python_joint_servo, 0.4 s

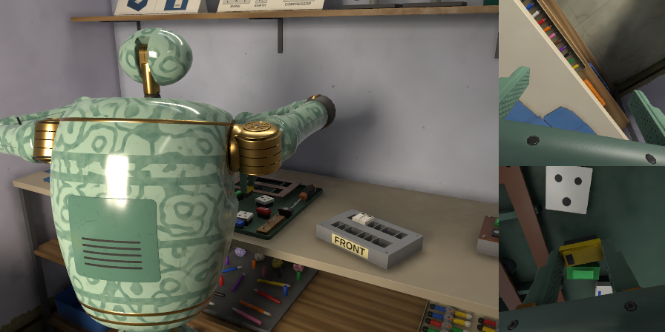R joints 111 28 -110 92 121 -87 15, 549 -132 65, 0 0 -100, -96 29 0, 43. L joints 84 74 -65 121 129 -120 108, 438 351 125, -1 0 -100, -37 93 0, 110. Torso joints 210. Base. Camera -815 -396 595, 93 18 -31, 18 -98 -2
right.servo_j([1.945, 0.490, -1.919, 1.614, 2.118, -1.522, 0.263])
right.gripper.move(0.043)
left.servo_j([1.463, 1.292, -1.141, 2.106, 2.252, -2.094, 1.886])
left.gripper.move(0.110)
torso.move(0.210)
base.move(0.000, 0.000, 0.000)

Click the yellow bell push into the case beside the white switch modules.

right.servo_j([2.048, 0.630, -1.944, 1.755, 2.175, -1.559, 0.300])
right.gripper.move(0.034)
left.servo_j([1.452, 1.289, -1.143, 2.102, 2.238, -2.085, 1.878])
torso.move(0.213)
